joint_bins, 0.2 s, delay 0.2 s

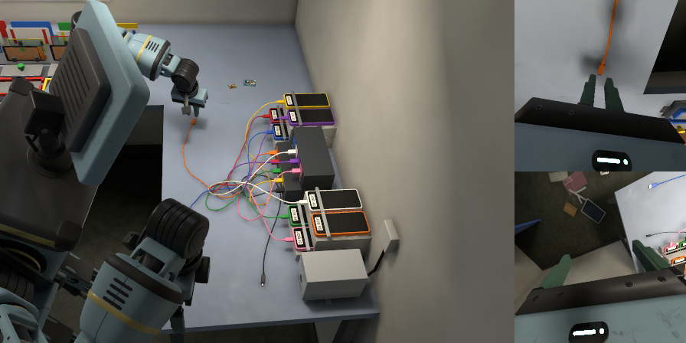R joints 148 48 -83 103 -60 114 -118, 420 -249 382, 0 0 -100, 0 100 0, 110. L joints 93 110 -85 119 73 -72 96, 289 605 56, 4 25 -97, -99 17 0, 17. Torso joints 407. Base. Camera 523 -656 1184, 1 67 -74, 100 7 7

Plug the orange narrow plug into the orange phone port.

128 128 128 128 128 128 128 255 125 125 123 126 124 134 132 40 128 128 128 128
